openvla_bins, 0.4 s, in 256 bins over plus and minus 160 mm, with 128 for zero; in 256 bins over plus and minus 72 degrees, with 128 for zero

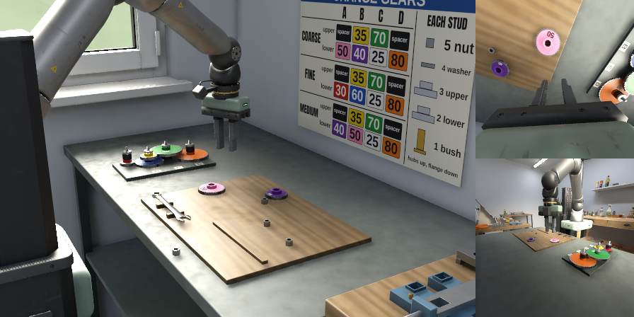R -28 -33 1378, 1 95 32, -82 -17 55, 27. Base. Camera 506, -1 -95 -32

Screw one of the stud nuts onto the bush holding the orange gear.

166 153 67 128 115 124 63 128 128 128
